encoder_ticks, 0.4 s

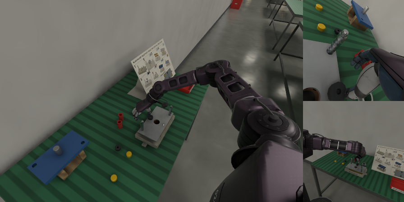R joints 77 71 -109 83 127 -31 -60, 472 -349 867, -1 0 -100, 71 70 0, 51, tips 6 7 104, 20 70 105, 6 70 105, -9 34 55, -18 33 49. Torso joints 715. Base. Camera 231 115 1493, 28 -67 -69, -90 -43 5
2919,2855,803,2993,3494,1697,1365,51,6,7,104,20,70,105,6,70,105,-9,34,55,-18,33,49,715,0,0,2048

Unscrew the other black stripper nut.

2936,2884,776,3072,3429,1735,1436,44,16,13,105,20,71,105,6,70,105,-9,34,55,-18,33,49,715,0,0,2048
